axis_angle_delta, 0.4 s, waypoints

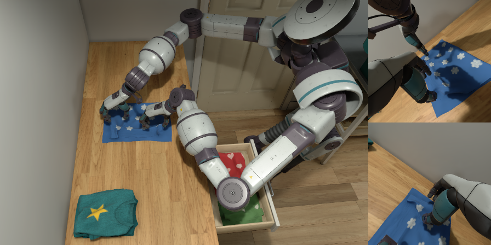R 891 -55 885, -1 0 -100, 100 7 -1, 57, tips 21 19 154, 30 97 155, 6 97 154. L 705 -6 884, 0 -1 -100, -99 16 0, 58, tips 21 -19 153, 30 -97 155, 6 -98 155. Base. Camera 725 866 2019, -11 -60 -79, -99 11 5

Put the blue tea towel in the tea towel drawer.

right position: -2.2 -6.4 1.0; rotation: 0.01 0.09 1.00 4.5; gripper: 5.8; thumb: 0.0 0.0 0.0; index: 0.0 0.0 0.0; middle: 0.0 0.0 0.0
left position: 2.3 0.7 1.1; rotation: 0.02 0.01 -1.00 3.4; gripper: 5.9; thumb: 0.0 0.0 0.0; index: 0.0 0.0 0.0; middle: 0.0 0.0 0.0
base: 0.0 0.0 0.0
